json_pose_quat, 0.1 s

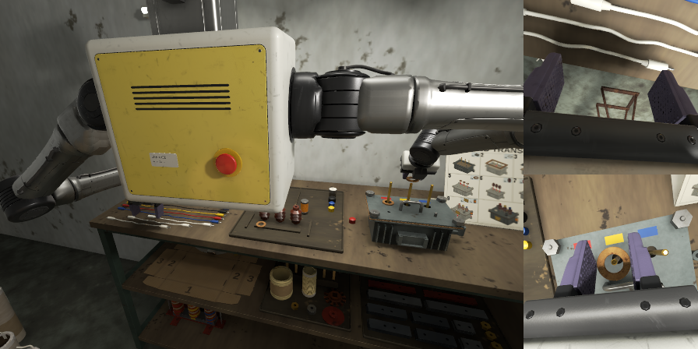R 441 -505 224, 68 -8 -73, -10 -99 2, 37. L 311 440 60, 0 0 -100, 0 -100 0, 94. Base. Camera -451 -207 573, 90 22 -38, 22 -97 -4
{"right": {"position": [0.441, -0.505, 0.224], "rotation": [0.027, 0.930, -0.044, 0.364], "gripper": 0.037}, "left": {"position": [0.311, 0.440, 0.060], "rotation": [0.000, 1.000, 0.000, 0.000], "gripper": 0.094}, "base": [0.000, 0.000, 0.000]}

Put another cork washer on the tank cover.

{"right": {"position": [0.441, -0.505, 0.221], "rotation": [0.026, 0.929, -0.046, 0.365], "gripper": 0.034}, "left": {"position": [0.311, 0.440, 0.061]}}
